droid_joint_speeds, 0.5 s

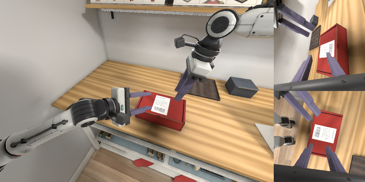R joints 122 41 -117 97 118 -74 -25, 485 -173 182, 5 17 -98, 96 -29 0, 47. L joints 43 37 -59 125 34 -46 -35, 477 -48 145, 54 -74 -40, -60 -2 -80, 50. Torso joints 398. Base. Head 0 42. Camera 154 0 494, 74 0 -67, 0 -100 0

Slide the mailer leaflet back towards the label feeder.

[-0.10, 0.13, 0.09, 0.10, 0.03, 0.08, -0.30, 0.65, 0.42, -0.40, 0.35, -0.82, 1.06, -0.46, 0.61, 0.61, 0.000, 0.000, 0.000, 0.000, 0.00, 0.00]
